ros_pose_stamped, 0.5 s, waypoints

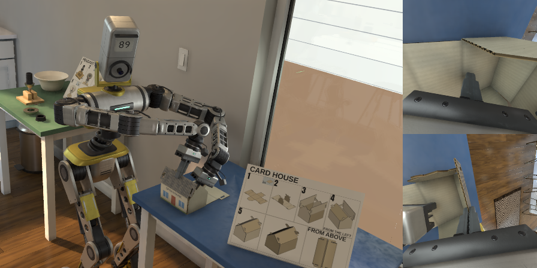R 436 62 912, 2 -47 -89, 4 -88 47, 2. L 445 136 797, -18 -51 -84, -12 -84 54, 0. Base. Camera 1525 -984 1747, -63 67 -39, 69 72 11
right_pose: {position: {x: 0.4364, y: 0.0616, z: 0.9117}, orientation: {x: 0.971, y: 0.023, z: 0.005, w: 0.240}}
right_gripper: {position: 0.0017}
left_pose: {position: {x: 0.4448, y: 0.1363, z: 0.7974}, orientation: {x: 0.955, y: -0.085, z: -0.072, w: 0.274}}
left_gripper: {position: 0.0000}
base: {forward: 0.0000, left: 0.0000, turn_left: 0.000}

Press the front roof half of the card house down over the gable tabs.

right_pose: {position: {x: 0.4365, y: 0.0630, z: 0.9100}, orientation: {x: 0.970, y: 0.027, z: 0.007, w: 0.241}}
right_gripper: {position: 0.0277}
left_pose: {position: {x: 0.4438, y: 0.1346, z: 0.7948}, orientation: {x: 0.955, y: -0.085, z: -0.073, w: 0.274}}
